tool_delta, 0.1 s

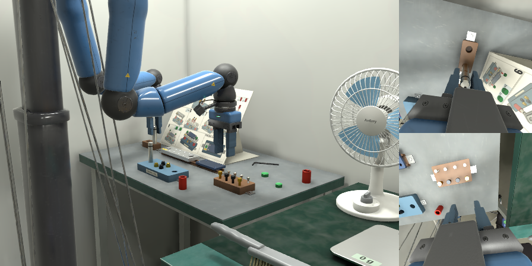R 74 369 1352, 0 100 0, 64 0 -77, 41. L -191 434 1905, 0 100 0, 77 0 64, 29. Base. Camera 511, 0 23 97, 100 0 0

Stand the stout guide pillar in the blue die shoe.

R500500500 L500500515500500500500 B500500500
